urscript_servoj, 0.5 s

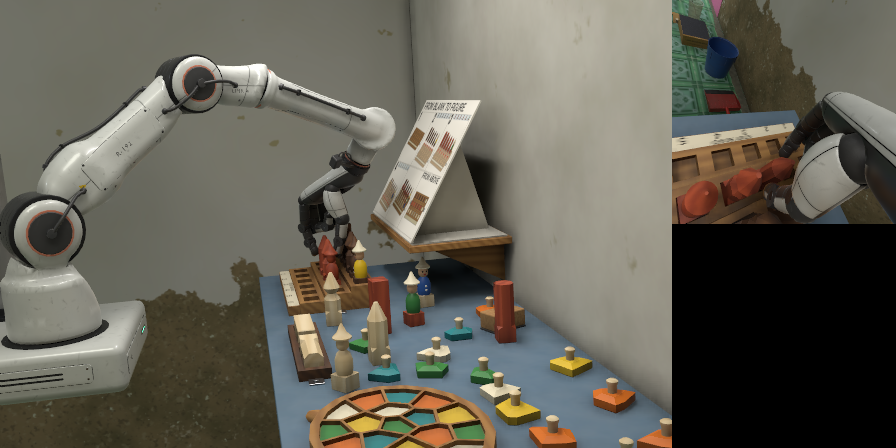R joints -26 46 66 4 101 -149, 560 378 93, -1 0 -100, -70 71 0, 23, tips 21 35 176, 22 98 178, 9 61 98, -14 57 87, -31 56 79. Torso joints 461. Base. Camera 398 -1310 433, 11 98 -17, 99 -12 -8
servoj([-0.4524, 0.8032, 1.1436, 0.0703, 1.7596, -2.5918])
rq_move(212)
set_thumb([0.021, 0.035, 0.176])
set_index([0.022, 0.098, 0.178])
set_middle([0.009, 0.061, 0.098])
set_ring([-0.014, 0.057, 0.087])
set_little([-0.031, 0.056, 0.079])
set_torso([0.461])
set_base([0.000, 0.000, 0.0000])

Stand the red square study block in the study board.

servoj([-0.4371, 0.7384, 1.1229, 0.0243, 1.8531, -2.5851])
set_index([0.022, 0.097, 0.178])
set_middle([0.009, 0.062, 0.105])
set_ring([-0.014, 0.057, 0.094])
set_little([-0.030, 0.056, 0.084])
set_base([0.000, 0.000, -0.0004])
